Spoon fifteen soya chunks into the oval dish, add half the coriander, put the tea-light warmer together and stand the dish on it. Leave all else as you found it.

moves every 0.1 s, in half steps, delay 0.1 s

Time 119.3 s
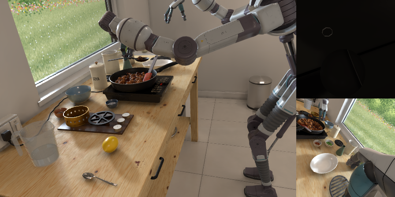C525 R550561727500600500404500472119t521486652i530630654m506630655e662573753 L459590598494600503449499414013t522461653i529428655m506428654e537573530

hold
hold
hold
hold
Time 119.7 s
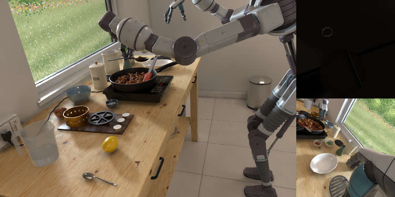C525 R550561727500600500404500472119t521486652i530630654m506630655e662573753 L459590598494600503449499414013t522461653i529428655m506428654e537573530

hold
hold
hold
hold
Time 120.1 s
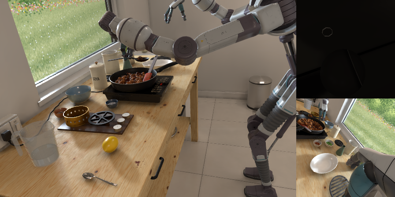C525 R550561727500600500404500472119t521486652i530630654m506630655e662573753 L459590598494600503449499414013t522461653i529428655m506428654e537573530

hold
Lt502484495i500514495
hold
hold
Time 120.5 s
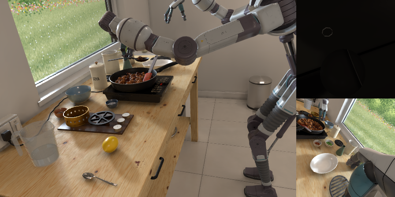C525 R550561727500600500404500472119t521486652i530630654m506630655e662573753 L459590598494600503449499414013t521461653i530428655m506428655e537573530

hold
hold
hold
hold
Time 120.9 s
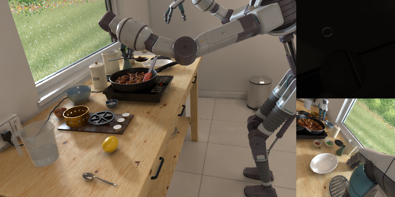C525 R550561727500600500404500472119t521486652i530630654m506630655e662573753 L459590598494600503449499414013t521461653i530429655m506428655e537573530

hold
hold
hold
hold
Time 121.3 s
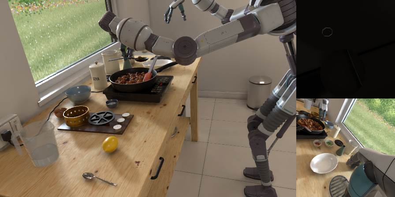C525 R550561727500600500404500472119t521486652i530630654m506630655e662573753 L459590598494600503449499414013t521461653i530429655m506428655e537573530

hold
hold
hold
hold
